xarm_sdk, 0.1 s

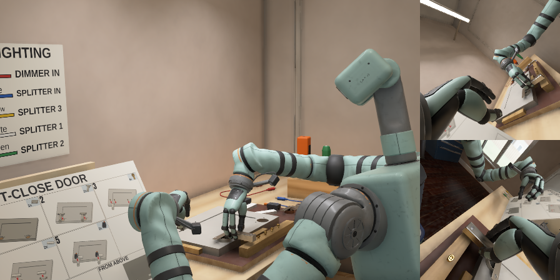R 463 102 65, -5 -1 -100, -19 98 0, 13, tips 13 26 104, 18 51 106, 4 51 105. L 444 289 148, 39 -51 -76, -46 61 -64, 21, tips 13 -22 104, 18 -56 105, 4 -57 106. Base. Camera -410 971 490, 74 -66 -15, -67 -74 -2
right.set_servo_cartesian([463.5, 102.3, 64.6, -179.9, -3.2, -168.8])
right.set_gripper_position(135)
right.move_thumb(13.5, 25.8, 104.2)
right.move_index(17.7, 50.9, 105.5)
right.move_middle(4.0, 51.4, 105.1)
left.set_servo_cartesian([443.7, 289.3, 148.4, -139.9, 0.2, -142.6])
left.set_gripper_position(226)
left.move_thumb(12.9, -22.3, 104.5)
left.move_index(17.7, -56.2, 104.9)
left.move_middle(3.5, -56.5, 105.6)
base.move(0.0, 0.0, 0.0)

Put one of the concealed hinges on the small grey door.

right.set_servo_cartesian([463.2, 101.9, 60.0, -179.9, -1.8, -168.8])
right.set_gripper_position(3)
right.move_thumb(14.7, 42.0, 98.6)
right.move_index(17.0, 39.2, 101.4)
right.move_middle(4.0, 46.2, 102.9)
left.set_servo_cartesian([444.1, 289.0, 148.4, -139.9, 0.2, -142.6])
left.set_gripper_position(227)
left.move_thumb(13.0, -22.0, 104.5)
left.move_index(17.8, -56.4, 104.9)
left.move_middle(3.5, -56.6, 105.9)
base.move(0.0, 0.2, 0.0)
